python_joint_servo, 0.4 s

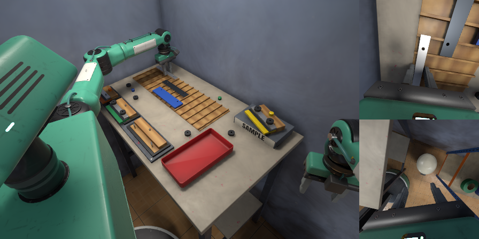R joints 109 34 -105 96 -76 85 15, 604 -151 120, 0 -1 -100, 70 -71 1, 61. L joints 83 77 -84 58 89 -88 -94, 523 778 23, 0 0 -100, -97 -26 0, 26. Torso joints 551. Base. Camera 216 -269 652, 23 69 -68, 92 -39 -9
right.servo_j([1.894, 0.596, -1.827, 1.680, -1.318, 1.479, 0.263])
right.gripper.move(0.061)
left.servo_j([1.447, 1.350, -1.468, 1.017, 1.557, -1.538, -1.641])
left.gripper.move(0.026)
torso.move(0.551)
base.move(0.000, 0.000, 0.000)

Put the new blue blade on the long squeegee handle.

left.servo_j([1.459, 1.349, -1.461, 1.017, 1.550, -1.556, -1.640])
left.gripper.move(0.012)
